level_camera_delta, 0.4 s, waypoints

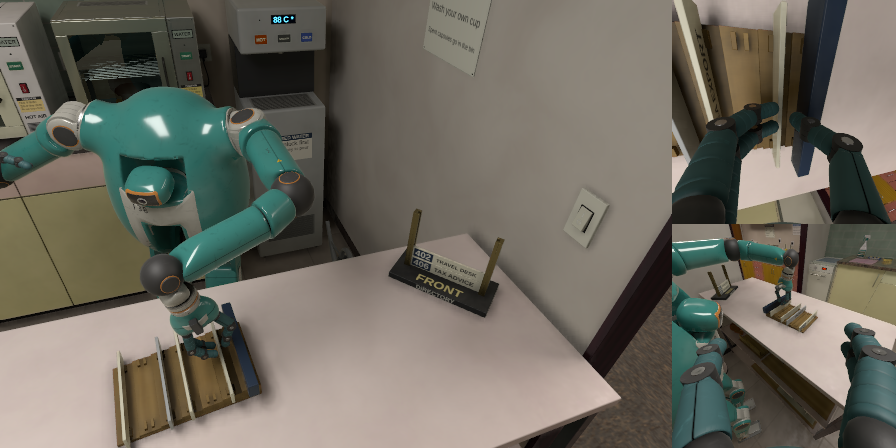R -734 520 808, 85 31 -44, -45 -3 -89, 126, tips 0 -75 146, 12 74 147, -12 74 147. L -218 755 561, 26 96 11, 87 -28 40, 11, tips 0 15 145, 12 -13 146, -12 -13 146. Base. Camera 842, 2 61 79, 100 -4 0

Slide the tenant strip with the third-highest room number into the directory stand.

R500500500 L500525500499500500501t500500500i500500500m500500500
